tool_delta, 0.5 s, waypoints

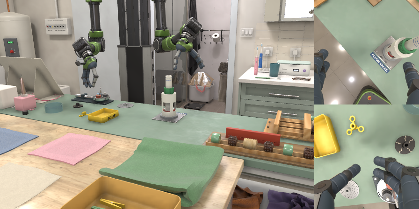R -371 328 1518, 2 97 -25, -77 17 62, 22, tips 0 -19 145, 12 21 147, -12 19 146. L 156 226 1441, 15 87 -47, -95 0 -30, 126, tips 0 75 145, 12 -74 147, -12 -74 147. Base. Camera 465, -1 28 96, 100 2 0

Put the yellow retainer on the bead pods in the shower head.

R584452584478485544503t500498500i500499500m500501500 L500500500 B500500500
